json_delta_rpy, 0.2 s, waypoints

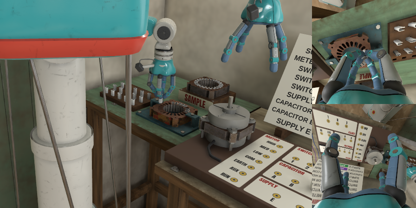R 419 -6 322, 0 0 -100, 0 100 0, 126, tips 0 -73 123, 72 0 123, 0 72 123, -72 0 123. L 337 378 81, 1 1 -100, -87 49 0, 10, tips 0 12 123, 7 0 123, 0 -11 123, -10 0 124. Base. Camera -24 -689 534, 28 87 -40, 96 -28 6

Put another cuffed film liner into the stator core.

{"right": {"position": {"x": 0.1, "y": 0.1, "z": 0.0}}, "left": {"position": {"x": 0.4, "y": -1.4, "z": -5.3}, "rotation": {"roll": -0.1, "pitch": 0.1, "yaw": -0.1}, "grip": 0.00, "thumb": {"thumb_x": 0.0, "thumb_y": -2.9, "thumb_z": -0.7}, "index": {"index_x": -3.4, "index_y": 0.0, "index_z": -1.8}, "middle": {"middle_x": 2.0, "middle_y": 5.9, "middle_z": -2.9}, "ring": {"ring_x": 7.8, "ring_y": 0.0, "ring_z": -3.8}}, "base": {"forward": 0.2, "left": 0.0, "turn_left": 0.0}}
